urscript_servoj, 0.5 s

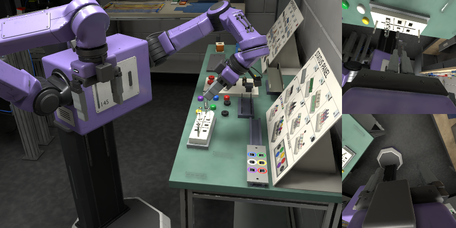R joints 170 48 43 106 1 -124 83, 391 -250 281, 0 0 -100, 0 -100 0, 94. L joints 127 43 59 94 15 -121 -66, 411 154 161, -56 -30 -77, 47 -88 0, 10. Torso joints 654. Camera 1029 -677 672, -60 63 -49, 74 67 -4
servoj([2.9612, 0.8351, 0.7445, 1.8469, 0.0216, -2.1599, 1.4569]) # right
rq_move(0) # right
servoj([2.2208, 0.7443, 1.0382, 1.6370, 0.2633, -2.1182, -1.1535]) # left
rq_move(227) # left
set_torso([0.654])

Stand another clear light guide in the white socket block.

servoj([2.9609, 0.8339, 0.7444, 1.8463, 0.0222, -2.1603, 1.4570]) # right
servoj([2.1854, 0.7596, 1.0080, 1.6023, 0.3678, -2.1913, -1.1518]) # left
rq_move(254) # left
